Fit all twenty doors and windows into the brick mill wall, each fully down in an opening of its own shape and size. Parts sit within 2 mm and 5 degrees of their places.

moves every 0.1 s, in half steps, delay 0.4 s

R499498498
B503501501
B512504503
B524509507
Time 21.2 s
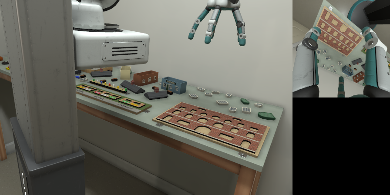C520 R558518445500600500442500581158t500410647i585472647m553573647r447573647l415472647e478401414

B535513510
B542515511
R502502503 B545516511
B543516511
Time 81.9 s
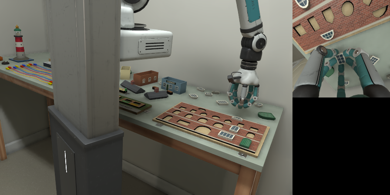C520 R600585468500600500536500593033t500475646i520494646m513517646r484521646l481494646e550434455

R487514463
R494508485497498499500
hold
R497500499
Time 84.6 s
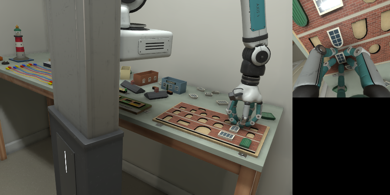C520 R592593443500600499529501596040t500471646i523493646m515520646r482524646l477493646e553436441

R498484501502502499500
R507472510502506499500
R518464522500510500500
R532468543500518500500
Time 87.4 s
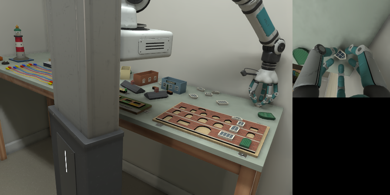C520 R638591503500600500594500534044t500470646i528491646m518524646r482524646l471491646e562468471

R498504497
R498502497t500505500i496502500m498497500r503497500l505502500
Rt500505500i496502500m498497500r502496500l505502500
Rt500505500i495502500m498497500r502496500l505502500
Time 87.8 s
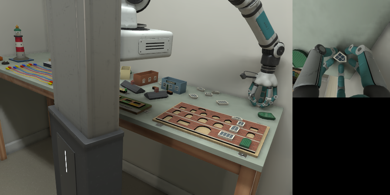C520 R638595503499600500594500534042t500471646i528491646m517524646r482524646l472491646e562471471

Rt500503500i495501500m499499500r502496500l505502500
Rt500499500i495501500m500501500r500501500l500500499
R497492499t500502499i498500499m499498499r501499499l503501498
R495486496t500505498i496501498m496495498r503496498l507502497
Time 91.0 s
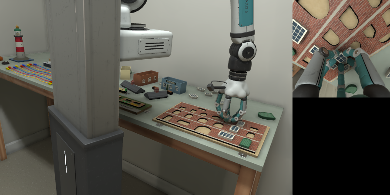C520 R582591449500600500568500573030t500479647i520494647m515520647r486519646l479493647e550432445

Rt500497500i503499500m502502500r498502500l497499500
Rt500494500i506498500m503504500r497504500l494498500
Rm502503500r498503500l495498500
Rm501501500
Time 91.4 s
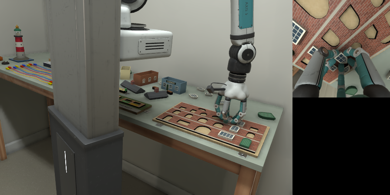C520 R582592449500600500568500573034t500477647i522494647m516522647r485520647l478493647e551433446

Rm499499500
hold
R497488499
R497474499l500500499
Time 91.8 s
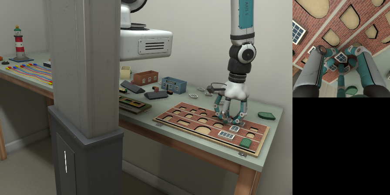C520 R582593449500600500568500573042t500471647i527492647m518525647r483523647l473491647e551433445

R497460499
R499454498
R500458500
R500468500
R497482499l500500501
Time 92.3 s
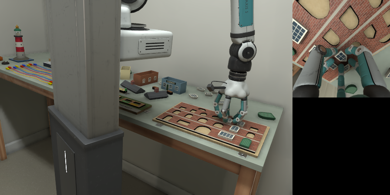C520 R582590449500600500568500573042t500471647i528491647m517524647r483523647l472491647e549431445

hold
hold
hold
B499504500
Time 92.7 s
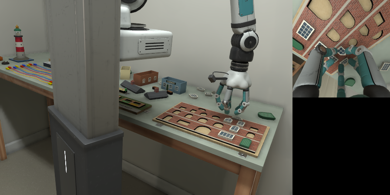C520 R582582449500600500568500573042t500471647i528491647m517524647r483523647l473491646e544425445

B496514500
R497498499 B492527500
B489537500
B489540500
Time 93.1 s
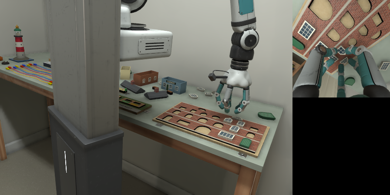C520 R582581449500600500568500573042t500471647i528491647m517524647r483523647l473491647e543424445

B490535500
B493523500
hold
hold
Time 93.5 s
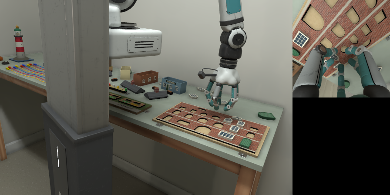C520 R572581456500600500568500573042t500471647i528491647m517524647r483523647l473491647e535424451

hold
hold
hold
hold
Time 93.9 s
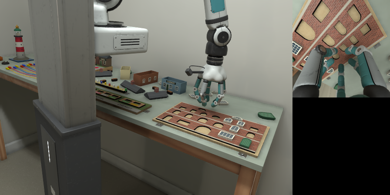C520 R564581462500600500568500573042t500471647i528491647m517524647r483523647l473491647e526425457

hold
hold
R497498509t500502500i498500500m499499500r501499500l502501500
R492496523t500506500i495501500m497496500r503496500l505502500
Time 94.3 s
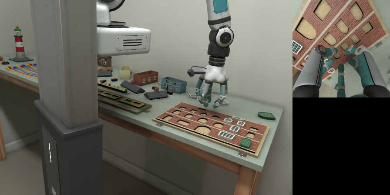C520 R565581461500600500568500573042t500471647i528491647m517524647r483523647l473491647e526424456

R484494550500502500500i494501500m497495500r504496500l506502500
R479492575500504500500t500503499i497501499m498497499r502497499l503501499
R476492595500504500500t500505498i494502497m496495497r504495497l506502497
R473492601500504500500t500501500i498501500m499498500r501498500l502501500
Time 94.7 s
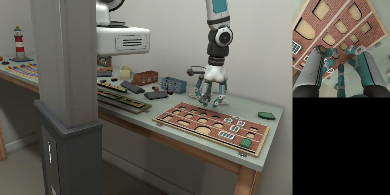C520 R565581463500600500568500573040t500472647i527491647m516523647r483523647l473491647e526424457

R472492604
R472490604502504499500
R474490606503504501500
R472492604503504501500
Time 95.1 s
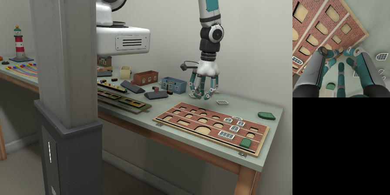C520 R560580480500600499570501571027t500479646i521493645m513518645r487518645l480493646e523423466

R472492604501504502500
R474492603500504500500
R474492603502504499500
R474494603503504501500
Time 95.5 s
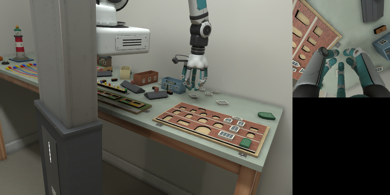C520 R555578503500600499572500570029t500478647i521493647m513518647r487518647l479494647e518423479

R474496603
R475498605501504502500
R475500605
R474502603502504499500
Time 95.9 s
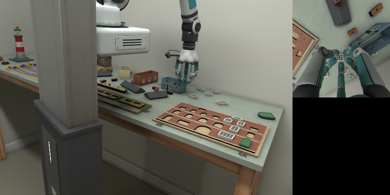C520 R549577526501600499574500567028t500478647i521493647m513518647r487518647l479494647e512425491

R473506601502504499500
R475510598503504501500
R478524588
R482536576501502502500
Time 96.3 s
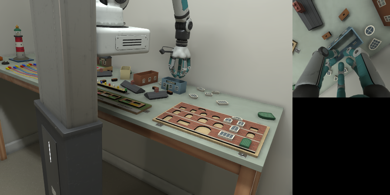C520 R544577549500600499576501565028t500478647i521493647m513518647r487518647l479494647e507430501

R485548556500502500500
R490550538502502499500
R494538519
R497520507
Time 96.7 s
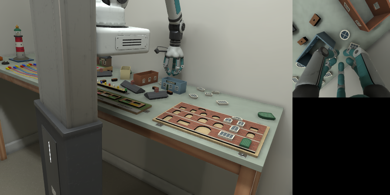C520 R538581569500600499577500563028t500478647i521493647m513518647r487518647l479494647e504439512

hold
hold
hold
hold
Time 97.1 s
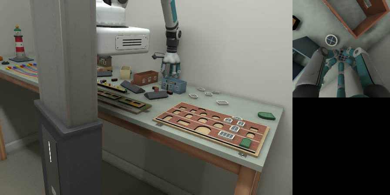C520 R537591577500600499578500562028t500478647i521493647m513518647r487518647l479494647e504450519

hold
R501498494
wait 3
R501504497
R501508497
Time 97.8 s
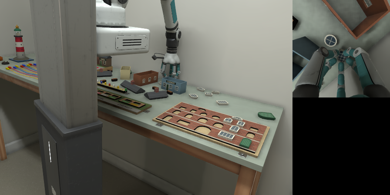C520 R537591577500600500578500562028t500478647i521493647m513518647r487518647l479494647e504450520

R501510497
R501506497
R500502493
R498502487500502500500
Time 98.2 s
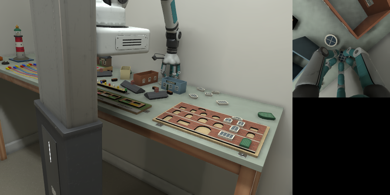C520 R537592577500600500578500562028t500478647i521493647m513518647r487518647l479494647e504451520

R498502477
R500500471m500501500
R499500474
R500500478t500499500i502499500m501502500r499501500l498499500
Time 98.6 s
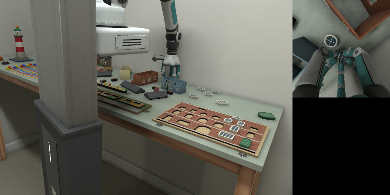C520 R537593577500600500578500562028t500478647i521493647m513517647r487518647l479494647e505452520

R500496486t500496500i506497500m503505500r497505500l495498500
R500486493t500492500i511496500m506509500r494508500l492497500
R501470497500498500500t500490500i511496500m507510500r494509500l491497500
R501458497500496500500t500493500i507498500m504506500r496506500l493498500
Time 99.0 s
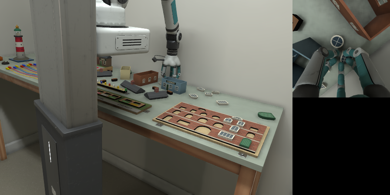C520 R537593572500600500579500562028t500478647i521494647m513518647r487518647l479494647e505449518

R501462502500492500500i502499500m502502500r498503500
R502472506500486500500
R504492512500480500500
R505510514500476500500
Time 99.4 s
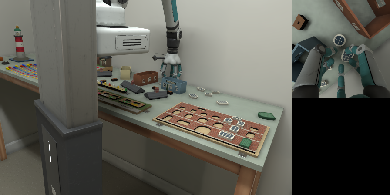C520 R537589571500600500578500563048t500468647i531490646m519526646r482525646l471491647e505447517

R504522509500480500500
R503526505500488500500
R501520502500494500500
R500512500
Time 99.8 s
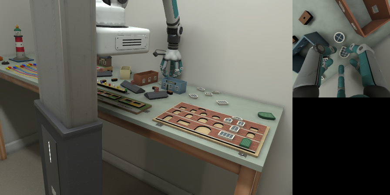C520 R537586573500600500570500571051t500467647i532489646m520527646r481527646l469490647e504444516

hold
R501500497
hold
hold
